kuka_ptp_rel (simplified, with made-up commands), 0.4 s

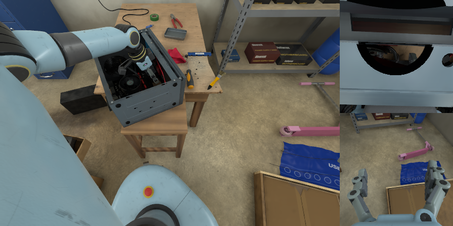R joints -3 13 95 36 -29 138, 526 -268 614, 83 21 -52, 36 -91 21, 104. L joints 3 29 74 41 -56 -32, 423 443 488, 31 -11 -94, -33 -94 0, 51. Torso joints 323. Camera 127 47 979, 36 36 -86, 70 -71 0

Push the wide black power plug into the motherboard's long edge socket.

L: GRIP(48.0)
